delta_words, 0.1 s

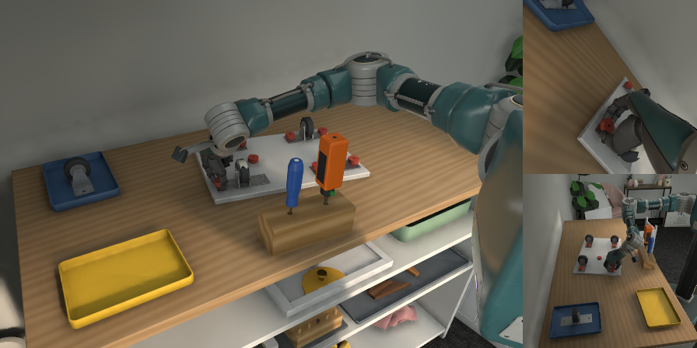R -86 521 787, 19 98 11, -51 1 86, 21, tips 16 30 123, 24 65 124, 6 66 125, -10 40 63, -21 39 56. Base. Camera 557, 1 54 84, 100 -3 0

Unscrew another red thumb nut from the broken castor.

R right 1 tipnear 1 ccw 30 close 15t502531487i497485495m500484493r500500498l501500498 B500500500
